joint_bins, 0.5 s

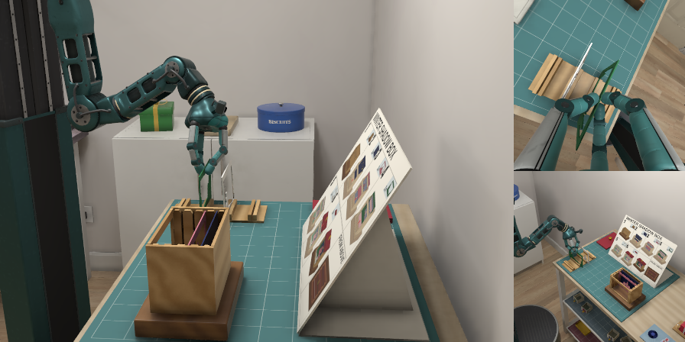R joints -11 -2 123 -16 -76 159, 440 -26 120, 16 -44 -88, -94 -33 0, 6, tips 0 -10 154, 10 6 153, -11 6 153. Torso joints 777. Camera 1097 -1142 503, -41 87 -29, 91 42 -1

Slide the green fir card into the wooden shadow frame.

127 132 136 128 115 124 79 128 151 108 104 114 101 152 114 103 128
